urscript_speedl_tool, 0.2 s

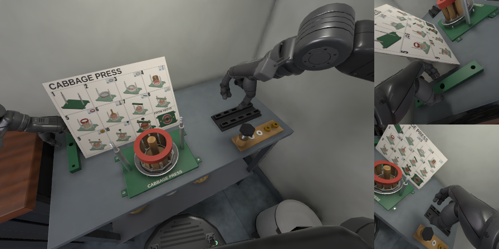R 137 297 330, 0 100 1, -60 -1 80, 38, tips 15 21 124, 24 73 125, 6 73 125, -10 40 66, -21 39 60. L -478 525 333, 1 100 0, -87 1 -49, 45, tips 15 -17 124, 23 -77 125, 6 -77 125, -10 -40 66, -21 -39 60. Base. Head -9 49. Camera 574, 1 78 62, 100 -1 0

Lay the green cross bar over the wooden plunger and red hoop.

speedl(in_tool([-0.229, -0.003, 0.017, -0.01, 0.02, -0.04]), a=5) # right
rq_move(155) # right
set_thumb([0.000, 0.000, 0.000]) # right
set_index([0.000, 0.000, 0.000]) # right
set_middle([0.000, 0.000, 0.000]) # right
set_ring([0.000, 0.000, 0.000]) # right
set_little([0.000, 0.000, 0.000]) # right
speedl(in_tool([0.001, -0.001, 0.000, 0.00, 0.00, 0.00]), a=5) # left
rq_move(136) # left
set_thumb([0.000, 0.000, 0.000]) # left
set_index([0.000, 0.000, 0.000]) # left
set_middle([0.000, 0.000, 0.000]) # left
set_ring([0.000, 0.000, 0.000]) # left
set_little([0.000, 0.000, 0.000]) # left
set_base([0.000, 0.000, 0.00])
set_head([0.00, 0.00])
